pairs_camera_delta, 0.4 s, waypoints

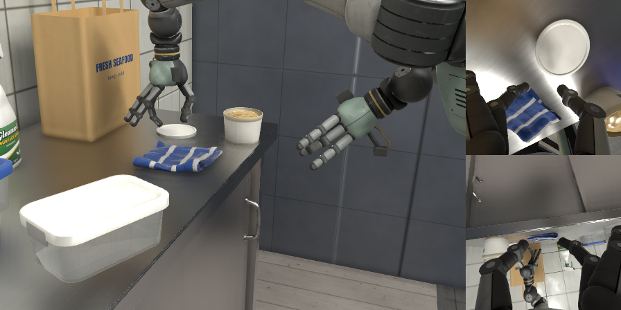R 158 -18 1079, -78 51 35, -26 24 -93, 50, tips 0 -34 145, 23 103 129, 0 33 147, -23 103 129. L -151 -91 1283, 2 93 35, 88 -19 43, 46, tips 0 32 145, 23 -102 129, 0 -32 147, -23 -103 129. Camera 423, 3 -94 -35

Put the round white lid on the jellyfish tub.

R: position x=+0 y=+0 z=+0 grip=+1 thumb thumb_x=+0 thumb_y=+0 thumb_z=+0 index index_x=+0 index_y=+0 index_z=+0 middle middle_x=+0 middle_y=+0 middle_z=+0 ring ring_x=+0 ring_y=-1 ring_z=+0 | L: position x=+0 y=-2 z=+12 rotation rx=+4.2 ry=+4.3 rz=+3.1 grip=+36 thumb thumb_x=+0 thumb_y=+20 thumb_z=+0 index index_x=+0 index_y=-1 index_z=-1 middle middle_x=+0 middle_y=-19 middle_z=+0 ring ring_x=+0 ring_y=+0 ring_z=+0
